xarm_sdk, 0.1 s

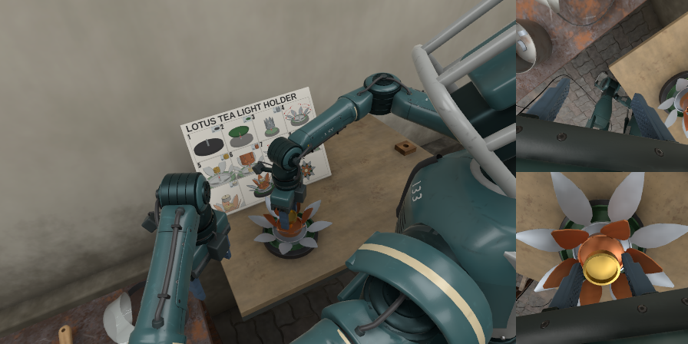R 404 77 943, 0 1 -100, 42 -91 -1, 52. L 341 343 1053, -1 1 -100, 38 -92 -2, 84. Base. Camera -4 452 1571, 62 -45 -64, -66 -75 -11
right.set_servo_cartesian([404.2, 76.7, 942.9, -179.6, 0.0, 25.0])
right.set_gripper_position(404)
left.set_servo_cartesian([340.6, 342.9, 1053.0, -179.1, 0.2, 22.6])
left.set_gripper_position(649)
base.move(0.0, 0.0, 0.0)

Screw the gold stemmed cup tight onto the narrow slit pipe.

right.set_servo_cartesian([404.1, 76.7, 942.9, -180.0, -0.3, 51.5])
left.set_servo_cartesian([340.5, 342.9, 1052.9, -179.1, 0.2, 22.7])
base.move(-0.1, -0.1, 0.0)
